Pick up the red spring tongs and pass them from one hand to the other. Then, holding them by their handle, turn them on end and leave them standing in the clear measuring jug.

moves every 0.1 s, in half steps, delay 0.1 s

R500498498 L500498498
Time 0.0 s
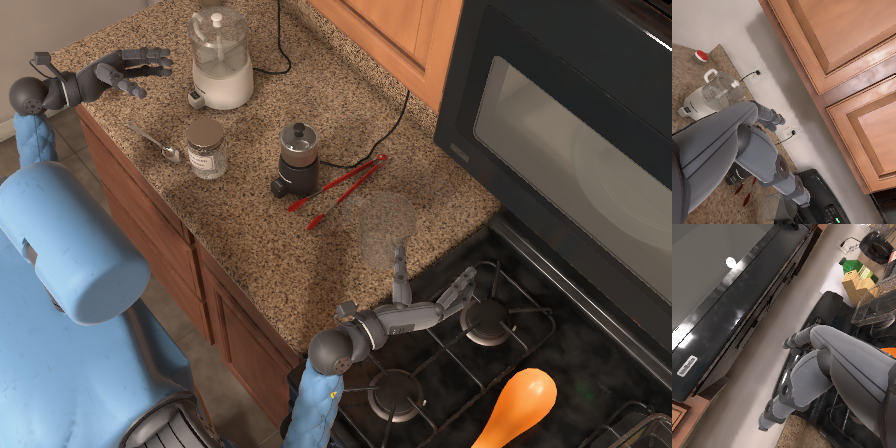C556 R553773416535490593594504465096t517487622i529606624m506607625r482607621e491840339 L428768512597496478477481405096t517513622i529394624m506393625r482393621e370837467

hold
Lr501511502
L497496496r504542495
Lr505563468
Lr504551450
Lr501523457
hold
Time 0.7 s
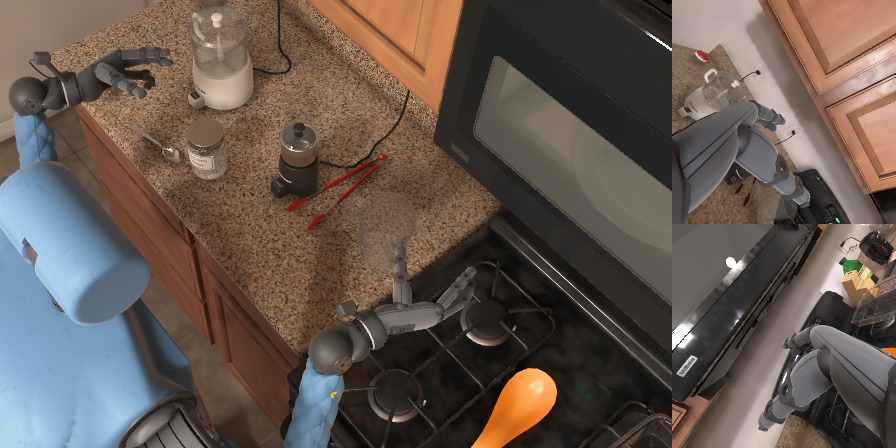C556 R553773416535490593594504465096t517487622i529606624m506607625r482607621e491840339 L428768512597496478477481405096t517513622i529394624m506393625r487457592e370837467

Lr500501493
Lr500499495
L502500498504502501500t500494502i499506501m500506500r500499496
R498500498500498502500 L508504497510506501500t500489502i499511501m500512500
R498502500500496502500 L514510496516510502500t500488502i499512501m500512500
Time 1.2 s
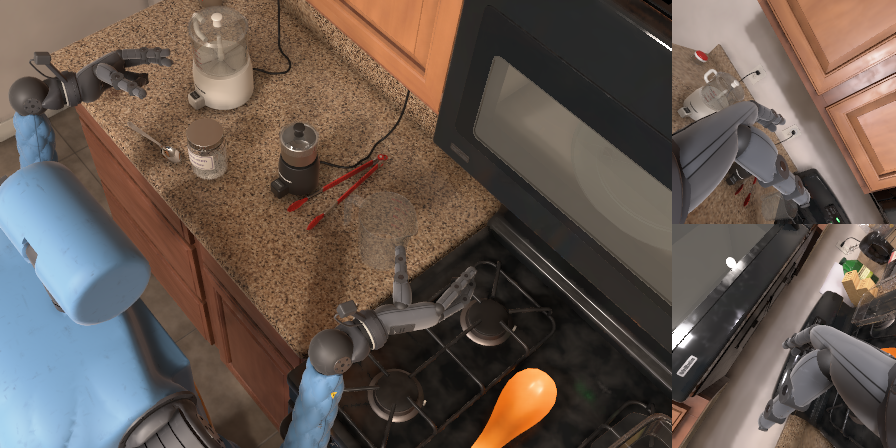C556 R553773416535490593594504465096t517487622i529606624m506607625r482607621e491840339 L428768512597497477477482404096t517512622i529396624m506394625r487460567e370837467

R498504502502494502500 L520514497521512505500t500488500i499512500m500512500
R498504502503494504500 L524518497527516506500t500491499i499512500m500512500
R498504502501494506500 L526520495531518506500t500491499i499511500m500512500
R496506503501494504500 L527522494531518506500t500489500i499509500m500511500
R496506503503494504500 L527522494531518506500t500495500i500505500m500505500
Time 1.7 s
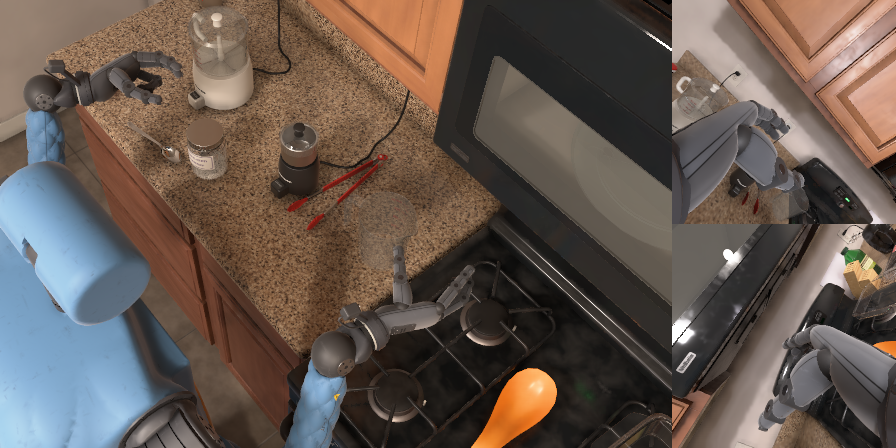C556 R552775417531491595595508470096t517487622i529606624m506607625r482607621e492840338 L434773511593507464464501407062t517494623i527416625m506415625r487460567e370838466

R498506502503494504500 L529522490531518506500t500496500i500503500m500504500
R498504502501492504500 L529522490531518506500t500497500
R498504502501492504500 L529524490533518506500t500497500i500502500m500502500
R497504504503494504500 L529524488533518506500t500489499i500506499m500506499r500500498
R497506504503494506500 L529524488531518506500t500498500i500501500m500501500r500501500e513496510
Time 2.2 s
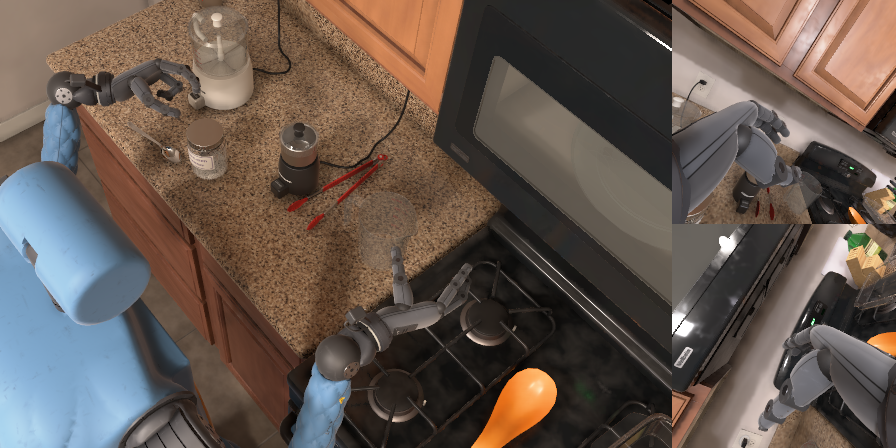C556 R552777419525490596596511476096t517487622i529606623m506607625r482607621e492840336 L442781509585525453448526419047t517486624i526422625m506422625r487460567e371837467

R496506503501492506500 L531524488531518508500t500501500i500498500m500499500r500500501e516496512
R498506502501492504500 L533526488533516508500r500500501
R498504502501494504500 L530526486533516506500m500498500
R496504503501494504500 L530526484533518506500
R496504503503492504500 L530526484533518506500
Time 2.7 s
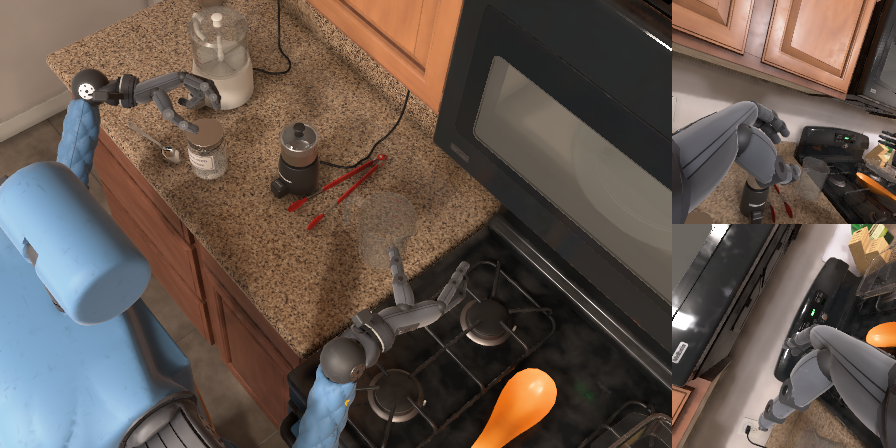C556 R551779420519490598597516482096t517487622i529606623m506607625r482607621e493839334 L451789506575545451434544440045t517484623i526422625m506422624r487460567e374836470

R496504503503492504500 L530528486531516506500
R496504503501494504500 L532528484531516508500
R496506503501494506500 L532530484533516508500
R498504502501492506500 L532530484533516506500
R498504502503492504500 L534530483533516506500
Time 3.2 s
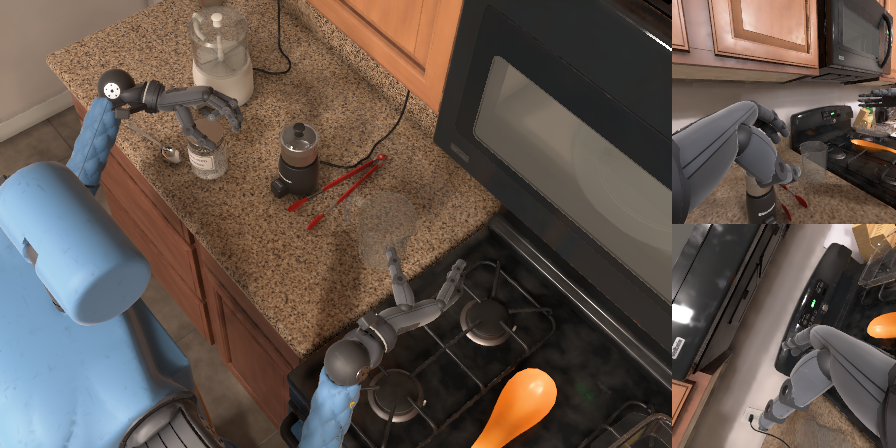C556 R550781422513490599597521489096t517487622i529606623m506607625r482607621e494839332 L459799502563564456423554468046t517484623i526422625m506422624r487460567e376834473

R496504503503494504500 L534530483533516508500
R494504503501494504500 L534530483533516508500
R494504503501494504500 L534532483531516506500
R496504503503492504500 L536534483531516506500
R496506503501492504500e510494487 L536532483533516508500
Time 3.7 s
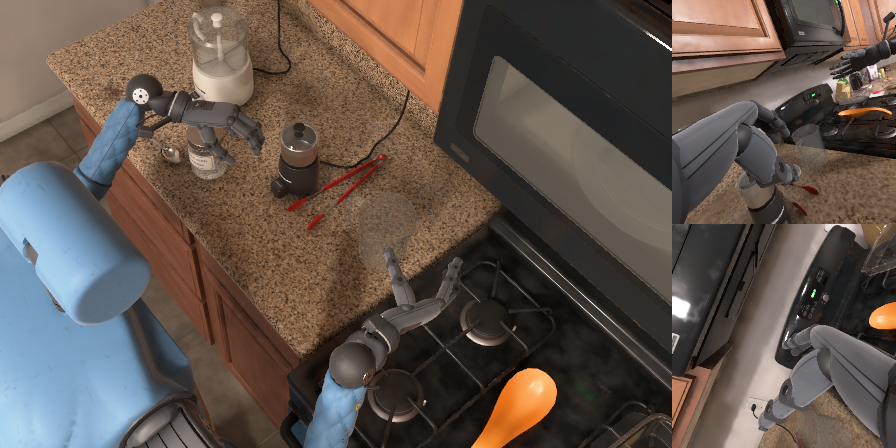C556 R550782423507489599597525496096t517487622i529606623m506607625r482607621e495838330 L469809499553579470416555498046t517484623i526422625m506422624r487460567e380832476

R496504503501494504500 L536534483533514508500
R496502503503494506500 L536534485533514508500
R496504503503492506500 L536536485533516508500e527496505
R496504503501492504500 L539536487533516508500
R496504503501494504500 L541538487531516508500
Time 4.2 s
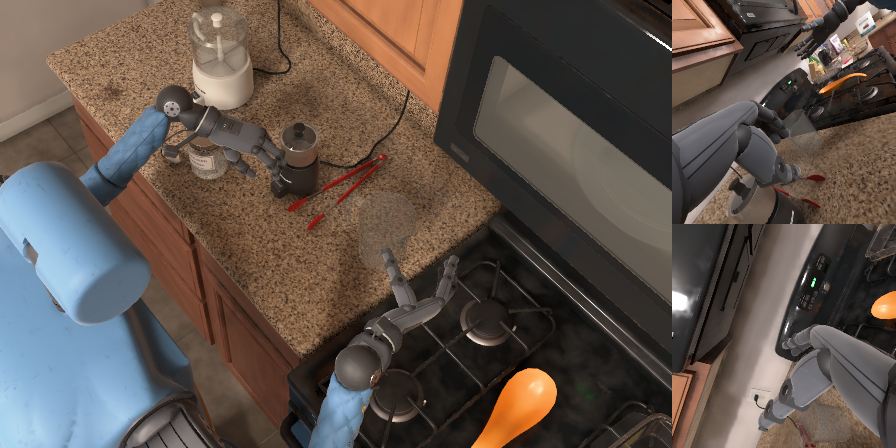C556 R549784425501487599596529503096t517487622i529606623m506607625r482607621e496837328 L479820496543590490414544527046t517484623i526422625m506422624r487460567e385830479

R494504503501494504500 L539538487533516508500
R494504503501492504500 L539538489533516508500
R494504503501492504500 L539538491533514508500
R496502503503494504500 L541540491531514508500
R496502503503494504500 L543542490532516510500
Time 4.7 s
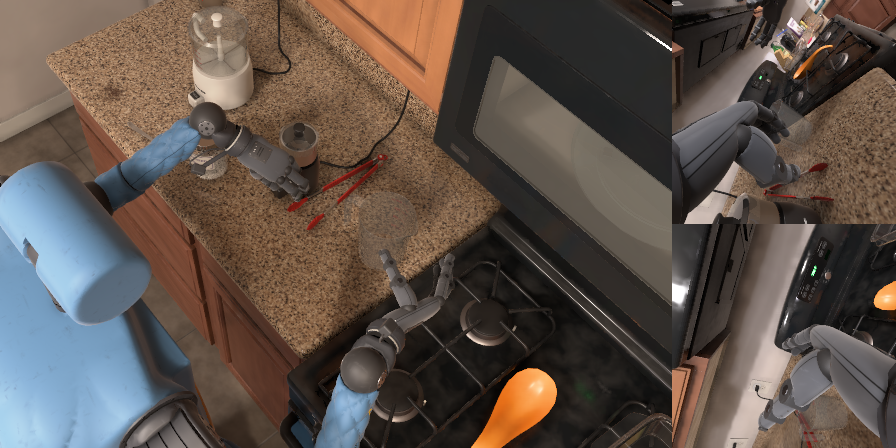C556 R548786426495487599594533510096t517487622i529606623m506607625r482607621e498836325 L491831494536592513418525551046t517484623i526422625m506422624r487460567e392828480

R496504503501494504500 L540536495529514508500
R496502501501494504500 L534532498527512506500
R494500501 L526526497521510505500
R496500501500498500500 L520518497517508504500
R496500501500498500500 L512510498510504503500
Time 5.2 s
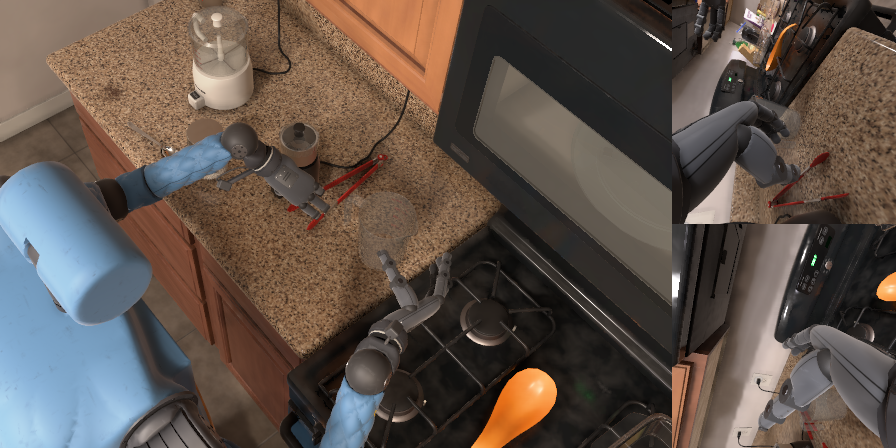C556 R547787427490485598592536515096t517487622i529606623m506607625r482607621e499836324 L501842493532589532424504565046t517484623i526422625m506422624r487460567e401826480

L504502499
hold
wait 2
L498498498
R496496499 L496496497
R496494499
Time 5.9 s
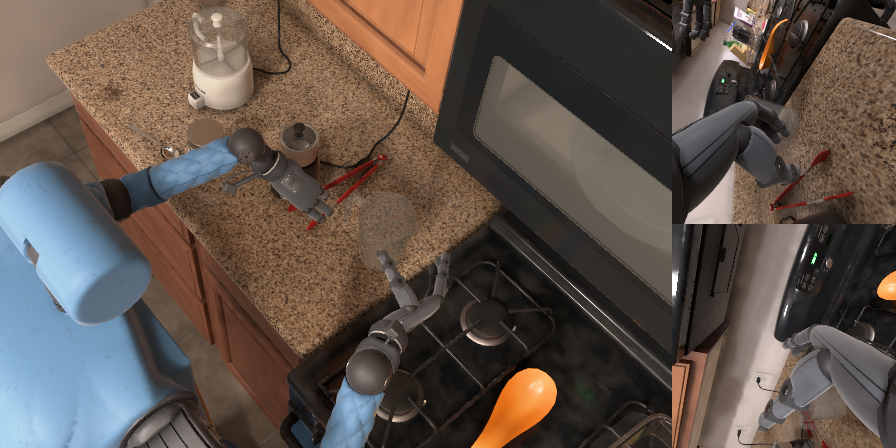C556 R547788427490485598592536515096t517487622i529606623m506607625r482607621e499836324 L503843493531588536425500566046t517484623i526422625m506422624r487460567e402825480

hold
hold
L498500500
L499518504
L501538510
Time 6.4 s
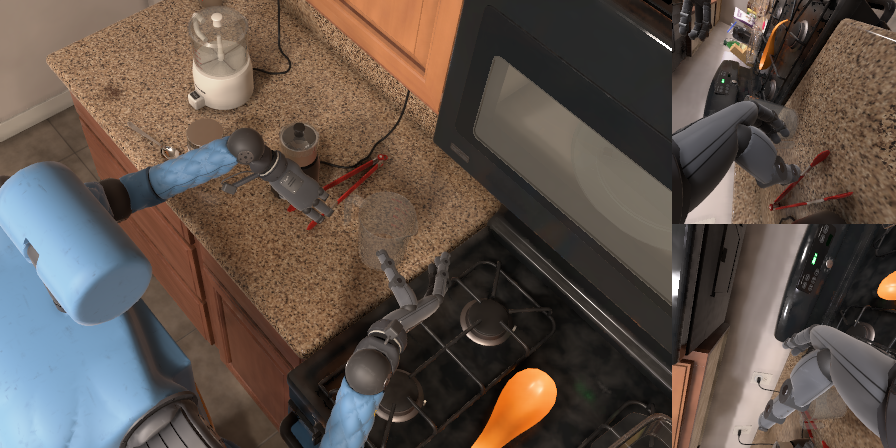C556 R547787427490485598592536515096t517487622i529606623m506607625r482607621e499836324 L503843493531588536425500566046t517484623i526422625m506422624r487460567e402825480

L504556514
L504564514500502500500
L504560512
L505548509
L503532506
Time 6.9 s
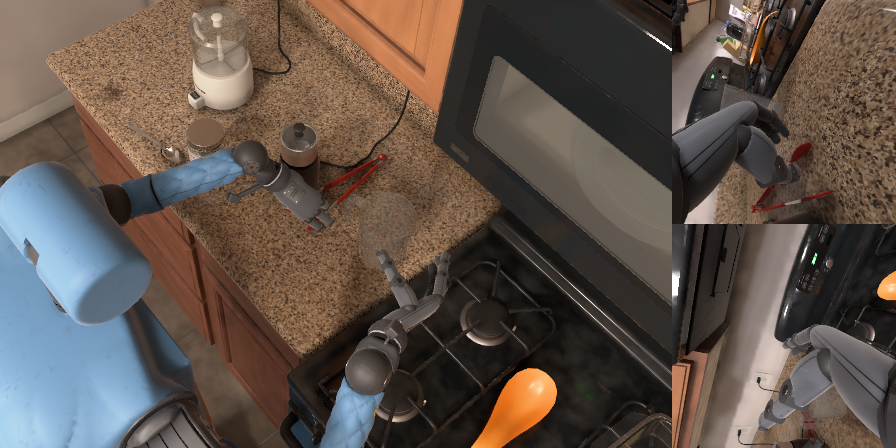C556 R547787427490485598592536515096t517487622i529606623m506607625r482607621e499836324 L504858497531588535426500567046t517484623i526422625m506422624r487460567e401827478

L501518504
L500506500
L500500498
hold
hold
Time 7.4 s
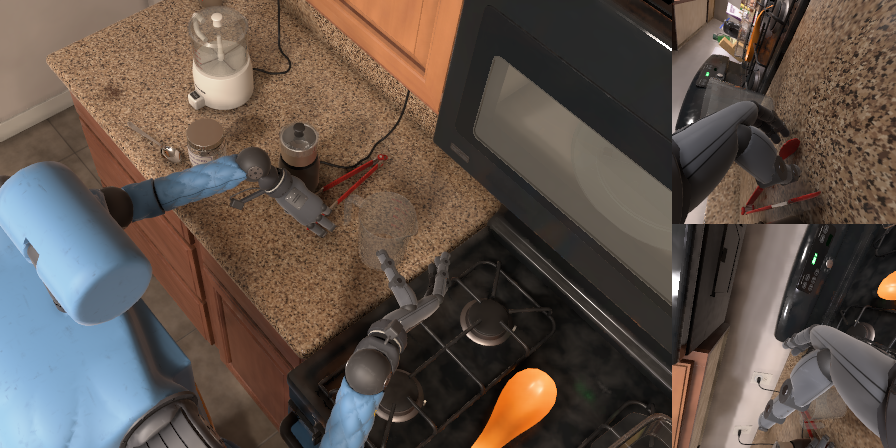C556 R547787427490485598592536515096t517487622i529606623m506607625r482607621e499836324 L505864498531588535426500567046t517484623i526422625m506422624r487460567e402828477

Lt500497500i500503500m500503500
Lt500495500i500505500m500505500
Lt500495500m500505500
Lt500496500i500505500m500505500
Lt500496500i500505500m500505500
Li500505500m500505500
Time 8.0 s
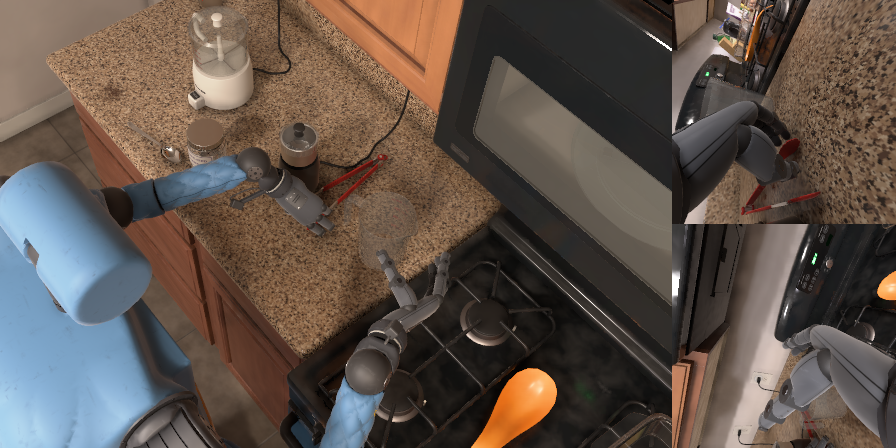C556 R547787427490485598592536515096t517487622i529606623m506607625r482607621e499836324 L505864498531588535426500567034t517479623i526428625m506428624r487460567e402828477

Lt500497500i500505500m500505500
Lt500496500i500505500m500505500
Li500505500m500505500
Lt500496500i500505500m500505500
Lt500496500i500505500m500505500
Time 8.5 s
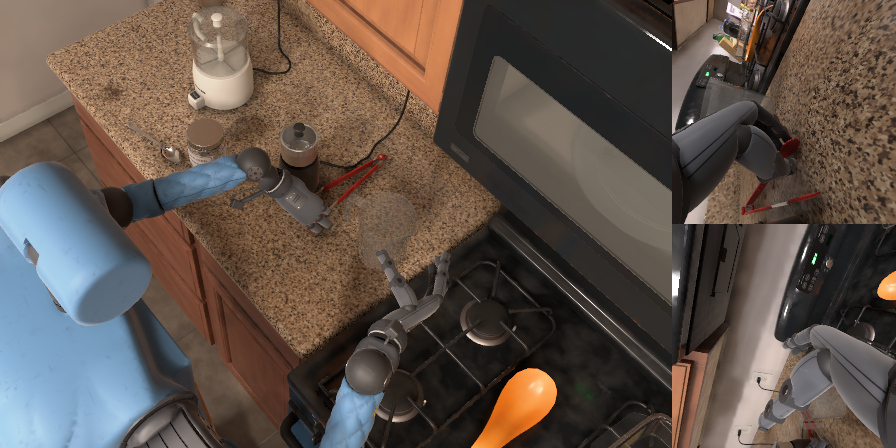C556 R547787427490485598592536515096t517487622i529606623m506607625r482607621e499836324 L505864498531588535426500567021t517474624i525436625m506436625r487460567e402828477

Lt500496500i499505500m500505500
Lt500496500i499505500m500505500
Lt500496500i499506500m500505500
Lt500495500i499506500m500505500
Lt500495500i499506500m500506500
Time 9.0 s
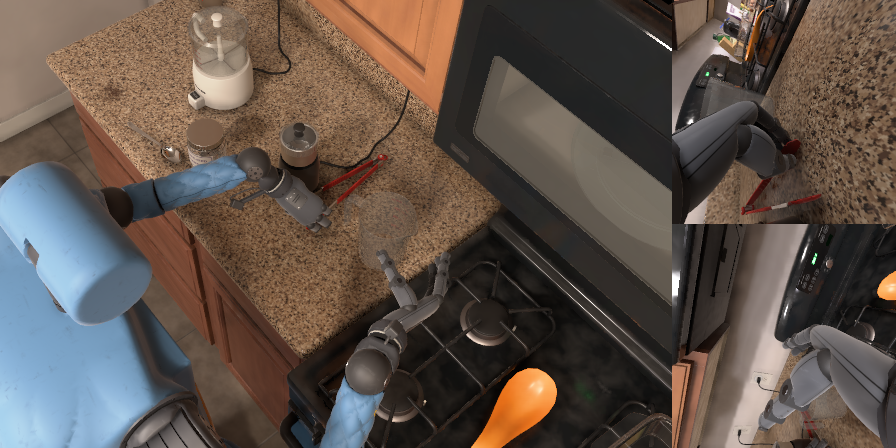C556 R547787427490485598592536515096t517487622i529606623m506607625r482607621e499836324 L505864498531588535426500567008t517468624i524444625m506444625r487460567e402828477

Lt499495500
Lt500499500m500501499
Lt500494498i500504498m500503498r500500499
Lt501488496i499507497m500506497r500500497
Lt502484494i499509496m500508496
Lr500500497
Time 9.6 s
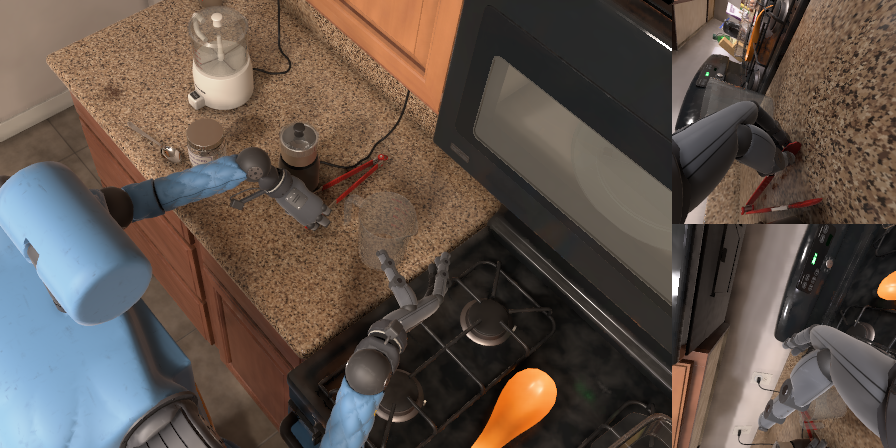C556 R547787427490485598592536515096t517487622i529606623m506607625r482607621e499836324 L505864498531588535426500567001t517464623i524448625m506447625r487460565e402828477

Lt502484495i499509497m500508496r500500497
Lr500500497
Lr500500497
hold
Lr500499497
hold
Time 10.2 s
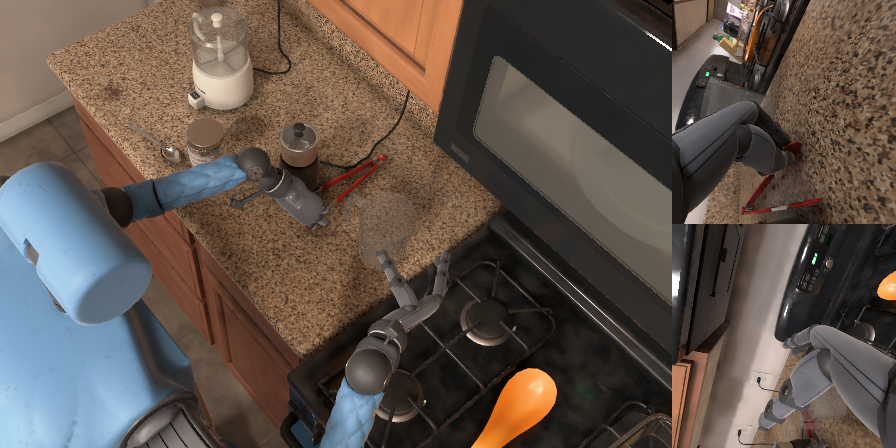C556 R547787427490485598592536515096t517487622i529606623m506607625r482607621e499836324 L505864498531588535426500567000t517464624i524448625m506447625r487460560e402828477

hold
Li499509496r500499498
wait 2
L498496498
L493494491e497506490
L485494482
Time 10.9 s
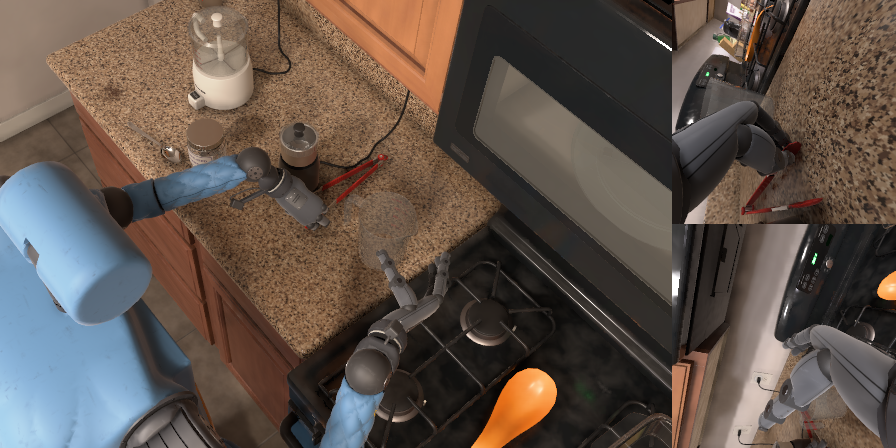C556 R547787427490485598592536515096t517487622i529606623m506607625r482607621e499836324 L505864498531588535426500567000t517464624i524448625m506448625r487458556e402828477

L476494469
L464494458
L455494448
L450494440
L454496446
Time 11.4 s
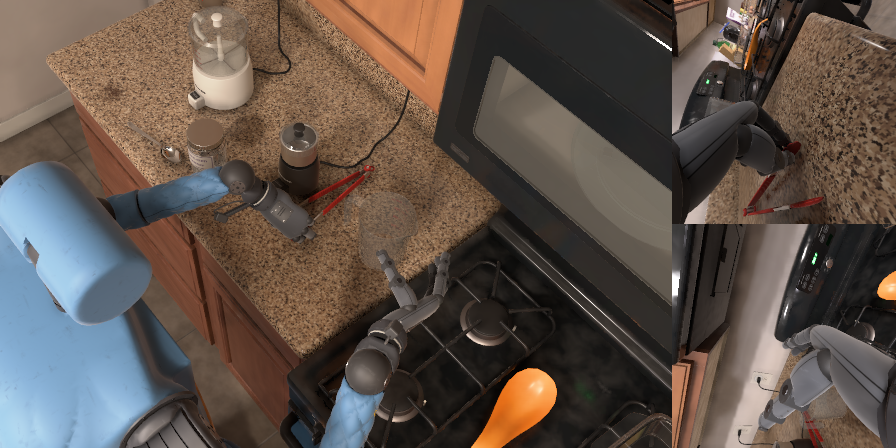C556 R547787427489485598592536515096t517487622i529606623m506607625r482607621e499836324 L496863487531588535426500567000t517464624i524448625m506448624r487458556e394833474

L462498455
R498498498 L469498466
L479498477
L488498487
hold
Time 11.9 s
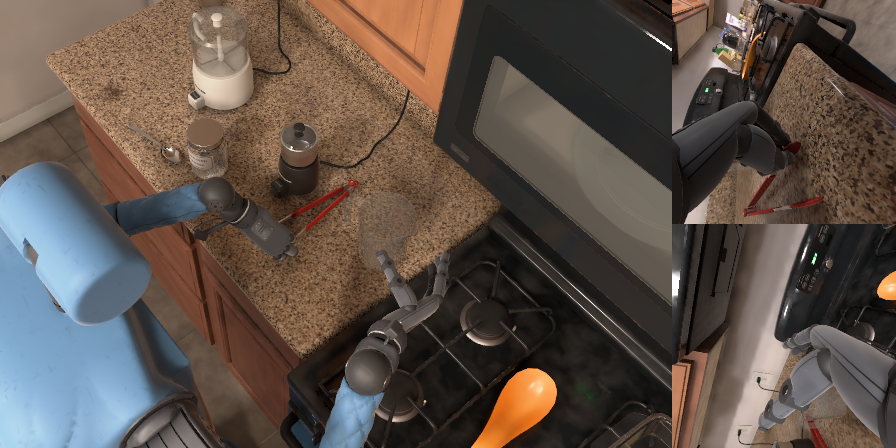C556 R547787427489485598592536515096t517487622i529606623m506607625r482607621e499836324 L488863477531588535426500567000t517464624i524448625m506448624r487458556e384836470

hold
hold
L498500500t501492497i500505498m500503498
L498502500t499500500i500501500m500501500
L498502498t500501500i500499500m500499500
L498498498t500501500i500498500m500498500
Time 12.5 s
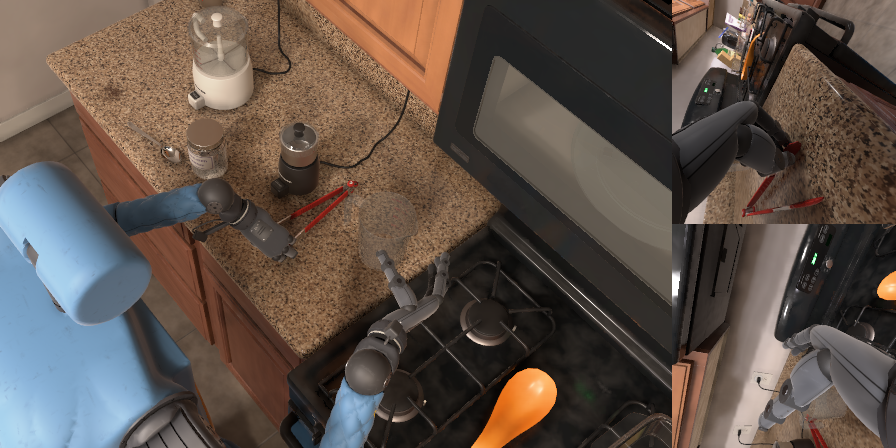C556 R547787427490485598592536515096t517487622i529606623m506607625r482607621e499836324 L488864477531588535426500567002t517466624i524447625m506447625r487458556e383836470

L500486500t500501500i500498500m500498500
L502474502t500502500i500497500m500497500
L503466504t500508500i501488500m500490500r500501504e513498504
L503464506t500512500i502483501m500485500r500502506
L506466511500502500500t500516500i502482500m500482500r500502506
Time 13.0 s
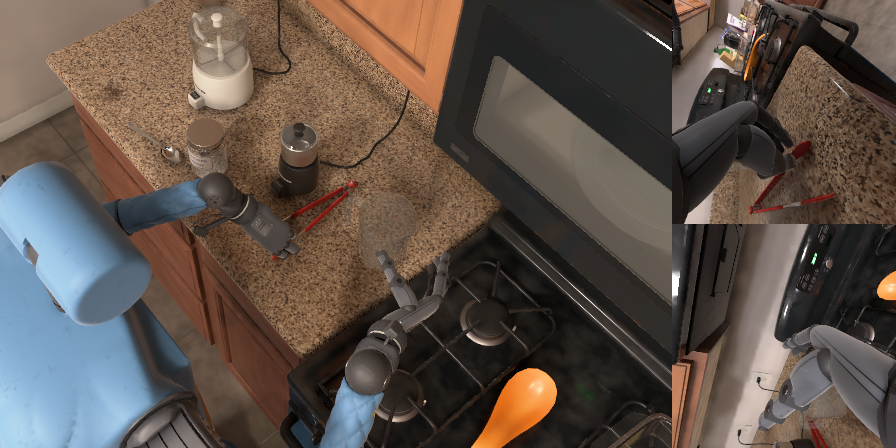C556 R547787427490485598592536515096t517487622i529606623m506607625r482607621e499836324 L488858478531588535426500567015t517471624i525439625m506439625r487459559e385836470

L507470519498504500500t500517500i502483499m500482500r500500506
L507478525498504500500t500518500i502484499m500482500r500500504
L510482527500504500500t500514500i501487500m500486500r500500503
L510486529500506500500t500507500i501492500
L510492531498506502500
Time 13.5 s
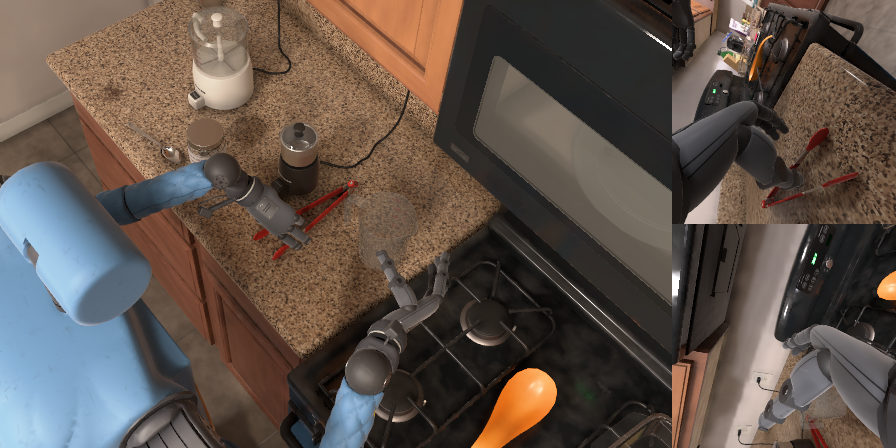C556 R547787427490485598592536515096t517487622i529606623m506607625r482607621e499836324 L491852484532589533428500569066t517495624i527413625m506413625r487460566e389832475

L510496531498504502500
L510498531498504500500
L510504531498506500500
L510510529
L509516523500504500500
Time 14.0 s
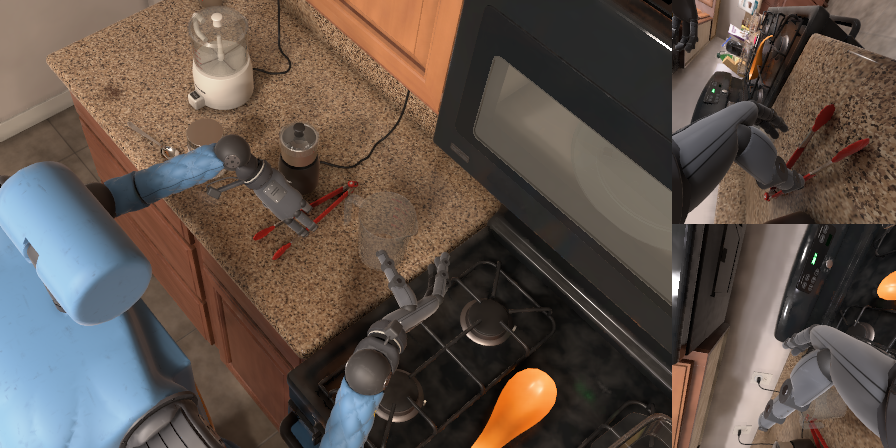C556 R547787427490485598592536515096t517487622i529606623m506607625r482607621e499836324 L494853493533590530432500573069t517496624i527411625m506411625r487460566e393828480

L509522519500504500500
L508526515
L506528511
L503528506
L502526502500500500500
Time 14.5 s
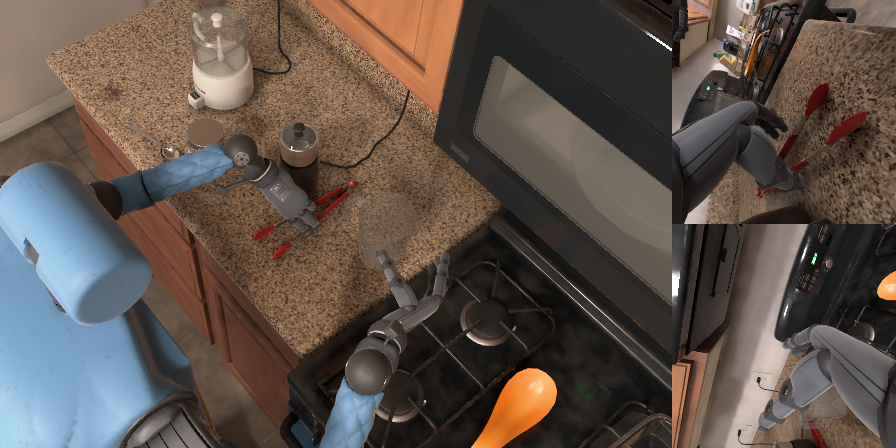C556 R547787427490485598592536515096t517487622i529606623m506607625r482607621e499836324 L497860498533590529433500574069t517496624i527411625m506411625r487460566e396827480

L500520500
L500512500
L500504500
hold
hold
Lt500498500i500505500m500505500
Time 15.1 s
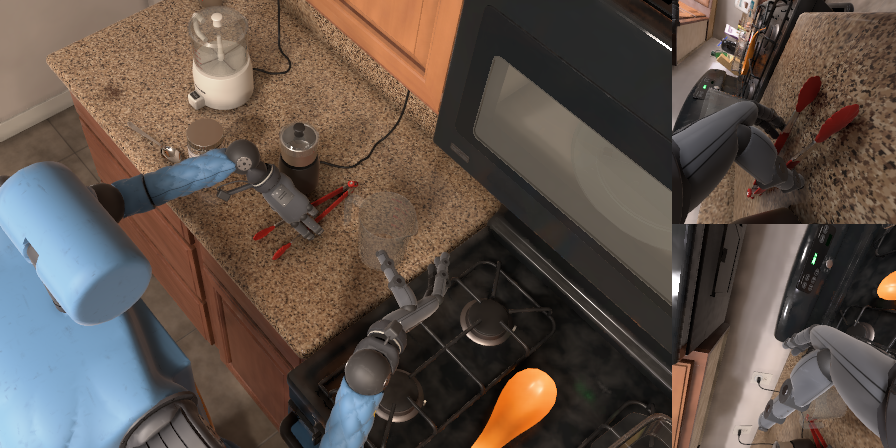C556 R547787427490485598592536515096t517487622i529606623m506607625r482607621e499836324 L498865498533590529433501574069t517496624i527411625m506411625r487460566e397828479

hold
Lm500505500
Lt500498500i500505500m500505500
Lm500505500
Lt500498500i500505500m500505500
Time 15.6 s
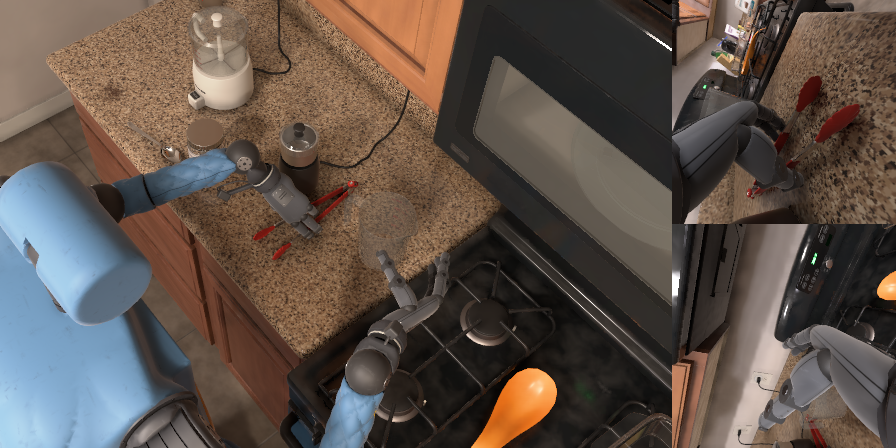C556 R547787427490485598592536515096t517487622i529606623m506607625r482607621e499836324 L498865498533590529433501574060t517494624i527416625m506418625r487460566e397828479

Lt500498500i500505500m500505500
Lt500498500i500505500m500506500
Lt500497500i500505500m500501500
Li500505500
Lt500497500i500505500
Lt500497500i500501500
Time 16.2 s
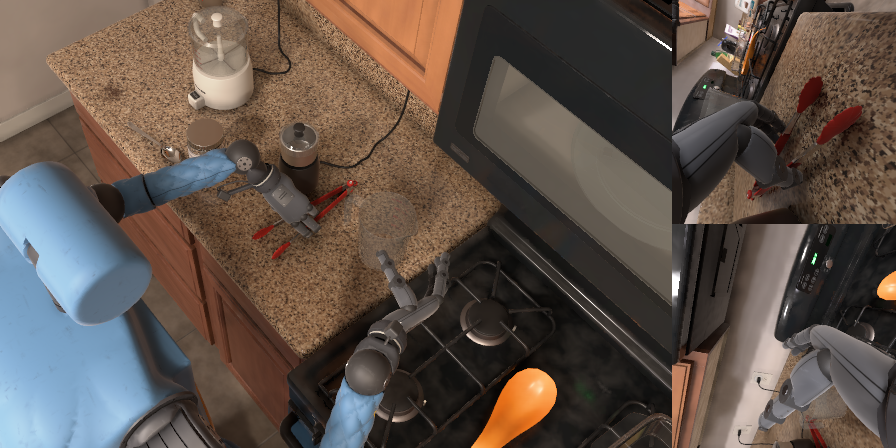C556 R547787427490485598592536515096t517487622i529606623m506607625r482607621e499836324 L498865498533590529433501574051t517490624i526422625m506423625r487460566e397828479

Lt500496500
Lt500496500i500499500
Lt500495500
Lt501488498i499507499m500507498r500500499
Lt502475495i499515497m500513496r500500497
Lt503466490i498521495m500518494
Lt502474492r500500497
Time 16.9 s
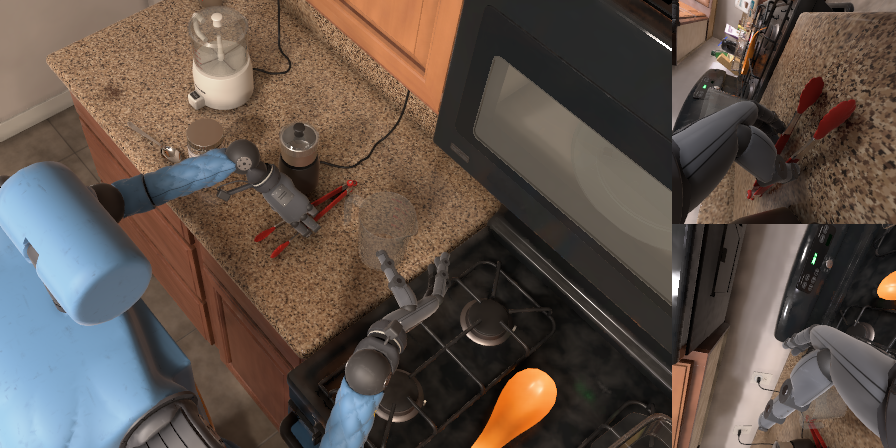C556 R547787427490485598592536515096t517487622i529606623m506607625r482607621e499836324 L498865498533590529433501574034t518478623i526427624m506428623r487460565e397828479

Lt501486496i499514497m500512497r500500497
Lt499496500i499509499m500508500r500500497
Lt499495499i499510498m500508499r500500497
Lt500490498i499511498m500508499r500500497
Lt501487496i499511497m500508498
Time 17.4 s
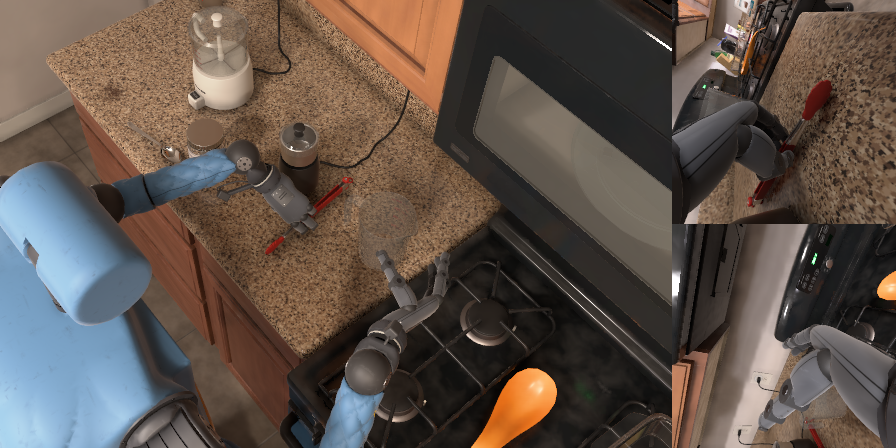C556 R547787427490485598592536515096t517487622i529606623m506607625r482607621e499836324 L498865498533590529433500574006t517464621i525440622m506441622r487460560e397828479

Rt500501500i500499500m500499500r500499500 Lt501485495i499511497m500508498r500499498
R496500503501496504500t500506502i499494501m500493500r501493500 L494492497500502500500t501482493i499511496m500508497
R493506505501490508500t500511502i499489501m500488500r501488500 L489482493500502498500t501484494i499510496r500499499
R487512508501484510500t500514501i499486501m500488500r501489500 L486466486497502492500t501485495i499509497m500507497r500499499
R485516508504478514500t500512500i499488500m500488500r501489500e521482475 L479450479495504491500t502482494i499511496m500510496r500499499
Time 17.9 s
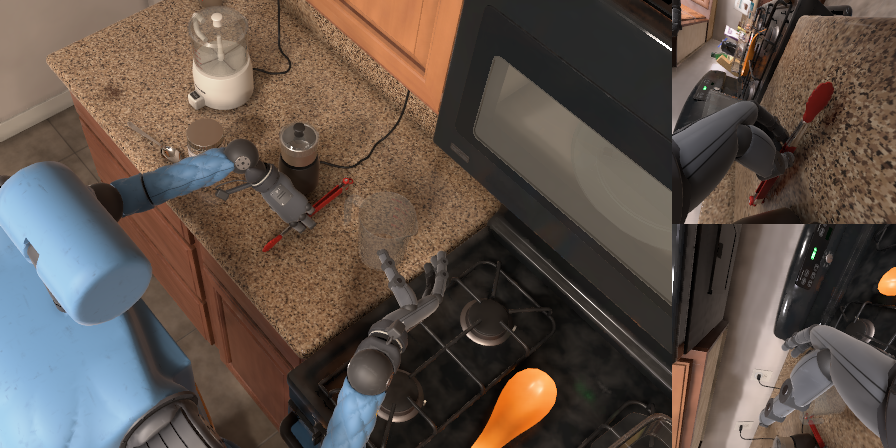C556 R546788428486484598590539519090t517493624i528599625m506600625r483600621e500835323 L497863497534590529434501575005t517465622i524443623m506443623r487459557e396828479

R483520510504474518500t500509499i499489500m500488500r501488500e525478473 L472434473492506487500t502479493i499512496m500511496r500498499
R482524515505472520500i500496500m500495500r501490500e527478478 L467420466492508483500t502476490i499514494m500513494e466506499
R482526517505472520500t500506500i500496500m500495500r500495500 L465414462491510481500t503472488i499516494m500514493
R482524515503472520500t500507500m500499500r500498500 L464410460489510481500t503472487i499516493
R482524515503470522500t500501500i500499500 L468408460487512480500t504471486i499517493m500516492
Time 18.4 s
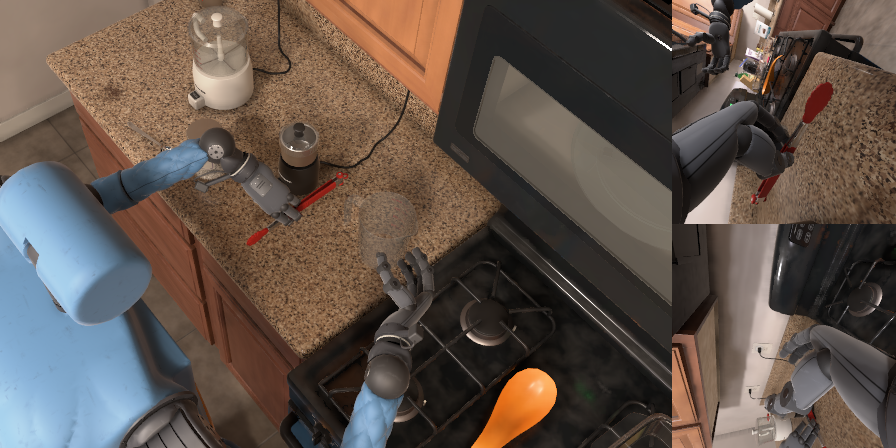C556 R541794431467476591575551541062t517507623i527585625m506586625r484584621e506830317 L490845489547586520440515578005t516465622i524443623m506443624r486457556e386830480

R482526515505470522500t500503500i500498500m500499500 L472408457487514478500
R480526517505472520500t500499500i500499500m500498500 L478410457487514476500
R478526517505472520500 L484412454484516474500
R480524517505470520500 L492420453484520474500e515508488
R480524517503470520500 L502432453484522474500
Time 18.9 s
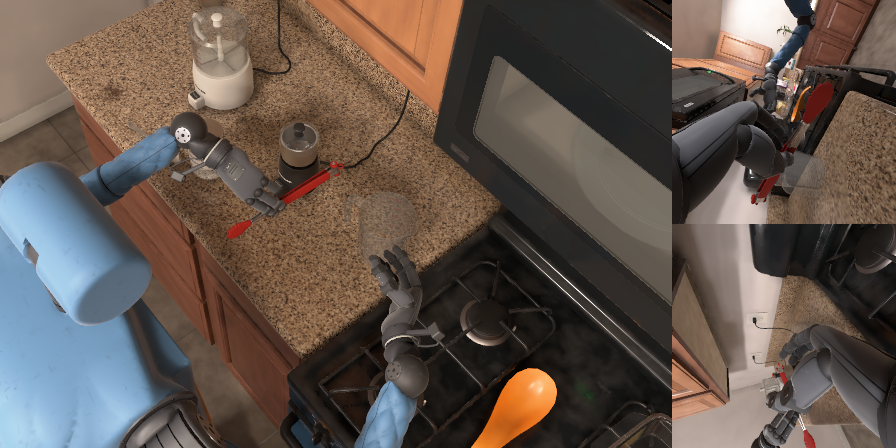C556 R536802436449464578550562561056t517511623i527583625m506584625r484583621e508829320 L484820477566575503456537582004t516465622i524443624m506444624r486457556e381830480

R480524517503470522500 L516446453483524478500
R478526517505470522500 L526460454483526480500
R478526517505472520500 L532476449482526486500
R478524517505472520500 L533488445483528494500
R482520515504476518500 L523494443484526500500
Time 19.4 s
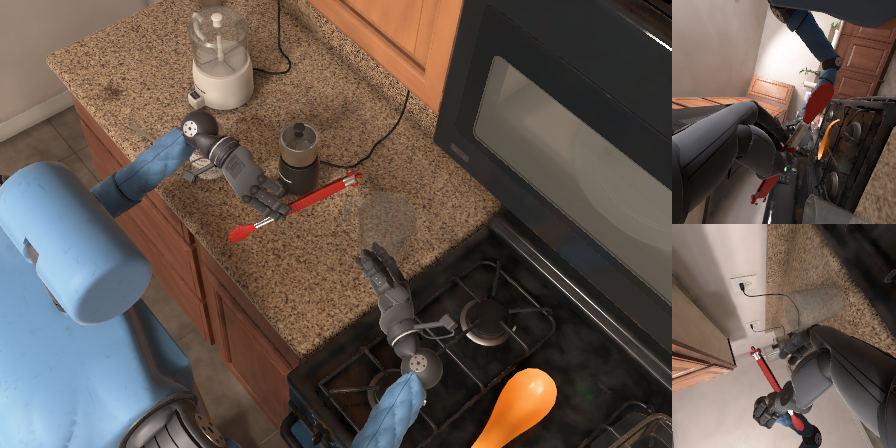C556 R530809440438450560517566573056t517510623i527583625m506583625r484583621e507831332 L489807463577559475483556581004t516465622i524443624m506444624r486457556e392831476

R483518512504480514500 L507492445487520506500
R485512508501484510500 L493490450491514509500
R487508506501486508500 L489488461493510509500
R492504503501492504500 L491490477
R496500503500498502500 L495496491498502502500
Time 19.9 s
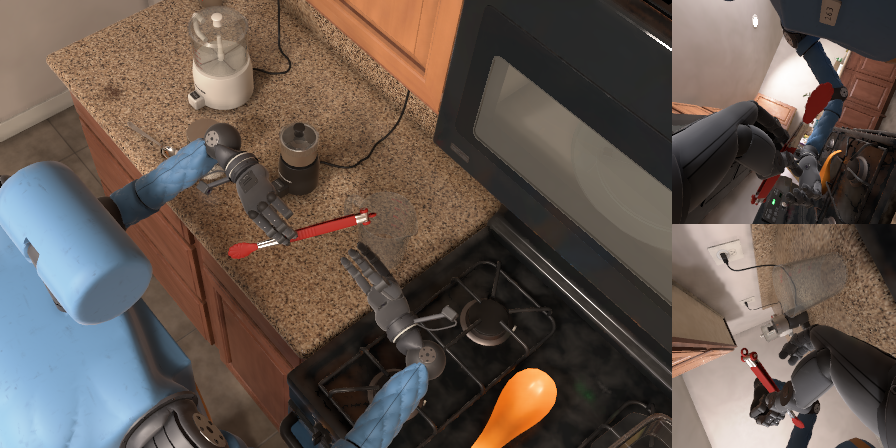C556 R526814443435440546495564576056t517510623i527583625m506583625r484583621e507830341 L491805449568559456494564576004t516465622i524444624m506444624r486457556e399831473

hold
hold
R485492510501500504500t500501500i500499500m500499500r500499500
R469486522499498508500t500505500i500495500m500495500r500495500
R460478530499498510500m500495500
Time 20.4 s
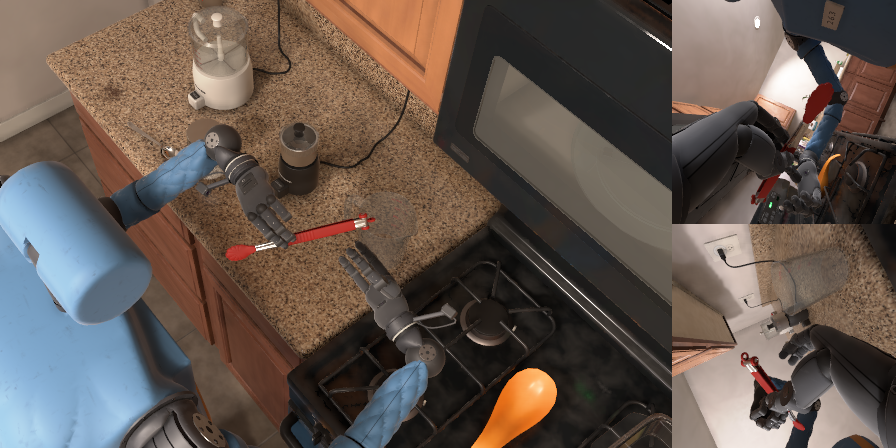C556 R525813444436438545492564576056t517510623i527583625m506583625r484583621e507831343 L491805448567559455494565576004t516465622i524444624m506444624r486457556e399831473

R458472530501498508500t500505500i500495500m500495500r500495500
R463470523t500504500i500495500m500495500r500495500
R472472516500500502500t500504500i500495500m500495500r500495500
R481480511t500504500i500495500m500495500r500495500
R487486506t500504500i499495500m500495500r500495500 Lt504472487m500516491
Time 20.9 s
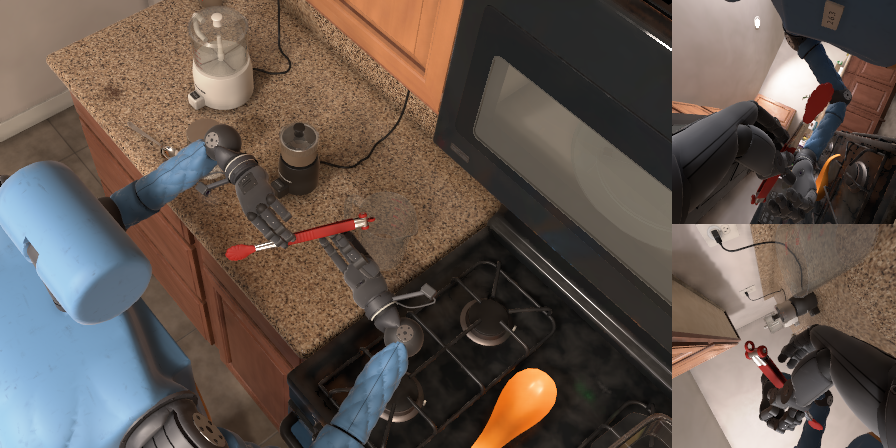C556 R516807452439434544487563576041t517517623i526575625m506575625r485575621e504832346 L491805448567559455494565576004t516465622i524444624m506444624r486457556e399831473

R492492503t500504500i499495500m500495500r500495500
Rt500504500i499495500m500495500r500495500
Rt500504500i499494500m500495500r500495500
Rt500504500i499494500m500495500r500494500
Rt500504500i499494500m500495500r500494500 L498496498
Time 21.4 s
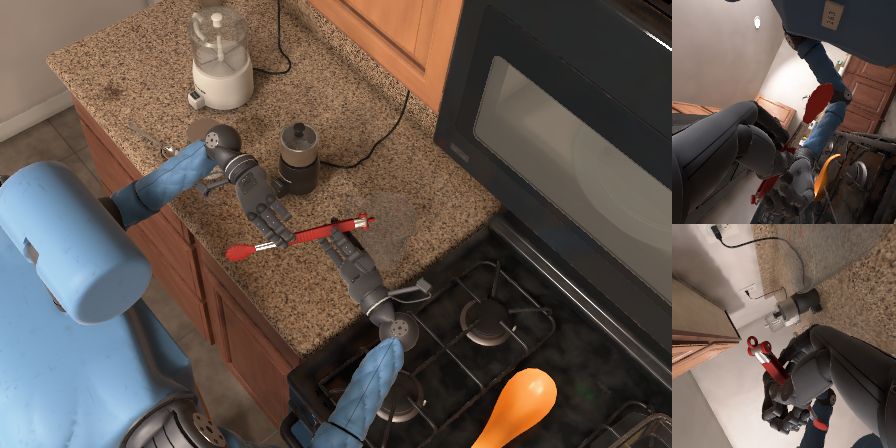C556 R514806453439434544487563576027t517523623i525567625m506567625r486567621e503832346 L491805448567559455494565576004t516465622i524444624m506444624r486457556e399831473

Rt500504500i499494500m500495500r501494500
Rt500504500i499494500m500495500r501494500
Rt499504500i499494500m500494500r501494500
Rt499505500i499493500m500494500r501494500
Rt500505500i500498499m500494500r501494500
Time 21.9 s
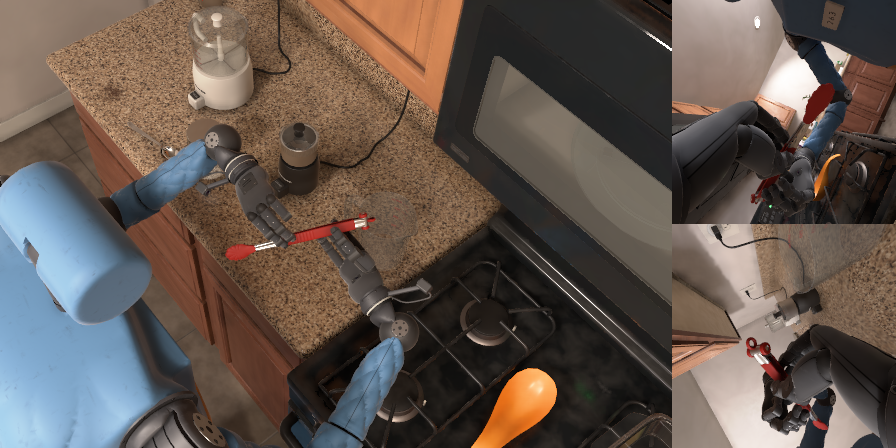C556 R514806453439434544487563576013t517529624i524558625m506559625r486558621e503832346 L491805448567559455494565576004t516465622i524444624m506444624r486457556e399831473

Rt500502500i500496499m500499500r501494500
Rt502515495i499490496m500496497r500495499
Rt503528489i499483493m500493495 Lt502478492i499513495m500513494
Rt505537483i498478489m500490494r500498499 Lt501492498i500504499m500505498
Rr500494497 L496496501t500501500i500499500m500499500
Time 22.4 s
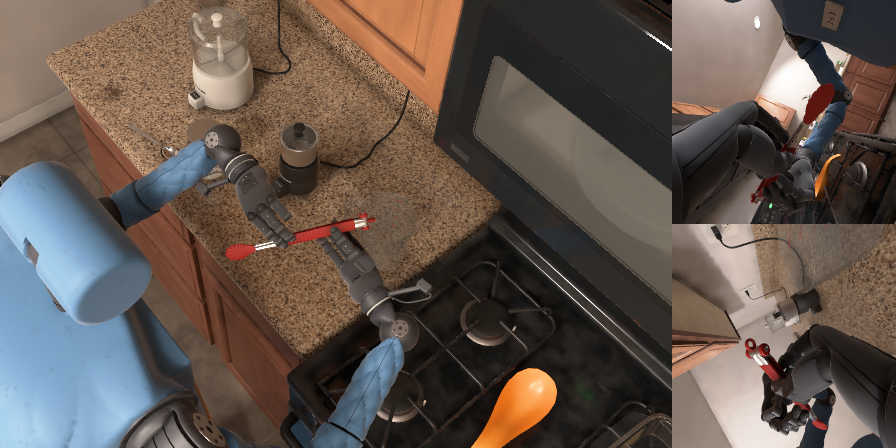C556 R514806453439434544487563576009t517530624i524555625m506556624r487552622e503832346 L491805448567559455494565576005t516465622i524444624m506444624r486457556e399831473

Ri498477490m500489495 L494494501
L494494501t500501499i500498499m500498499
Ri498477489 L490490503t500502500i500498500
R500496498 L485486508t500505500i501494500m500493500r500501502
R504492499499500496500 L474476516t501511501i501487501m500488501r500502505
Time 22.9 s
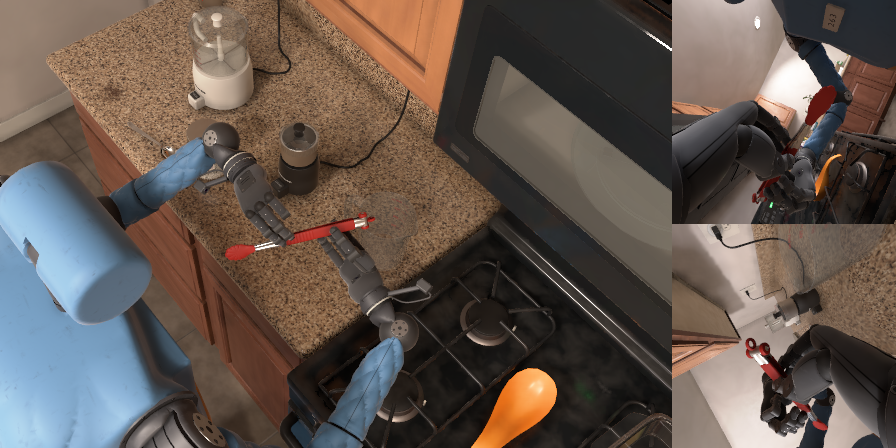C556 R514806453439435544488563576008t516531623i524555626m506556625r487552621e503832346 L490804449567559455494565576010t516467622i525440624m506441624r486457556e399831474

R510488503501502492500 L461466523t501515501i502484501m500484501r500503506
R517484508502506488500 L450456531t501514501i501485500m500485500r500502507
R526476511504508481500 L444450536r500501505
R534464512505510475500 L448452531r500500504
R538456511506512471500 L457460526t500502500
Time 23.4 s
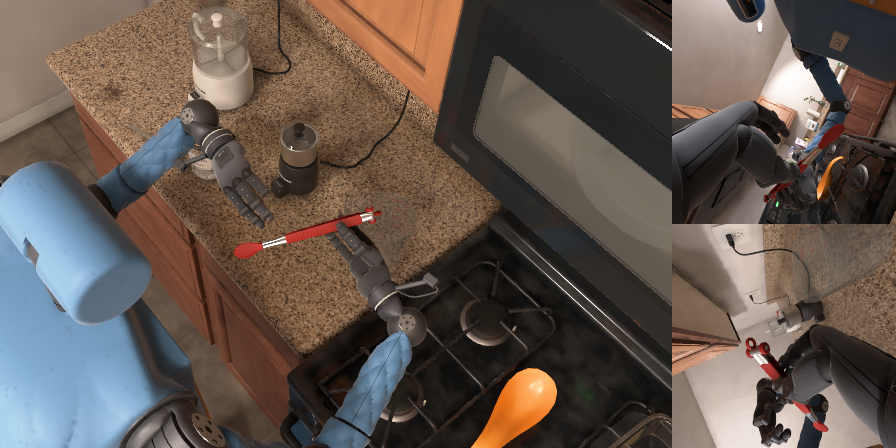C556 R518803455434440546497563578008t516531623i524555625m506556625r487552621e507830348 L479794456567559455494565576047t517485624i526421625m506421625r487460565e393828480

R540450511506512469500 L466468519
R538446509506512467500 L476476513
R533444508506514467500 L487488506
R531444508506514469500
R531446508506514469500 L498498498
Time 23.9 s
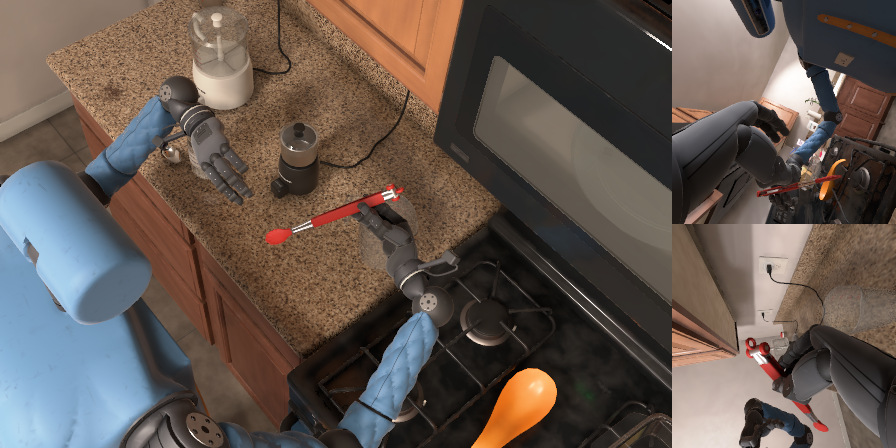C556 R529791458424460551525555580008t516531623i524555625m506556625r487552621e516821351 L471787462567559455494565576050t517486624i527420624m506420624r487460567e390825484

R531448506506514467500
R529450506506514467500
R527454506504514467500
R527462506504514467500
R527466506506514467500
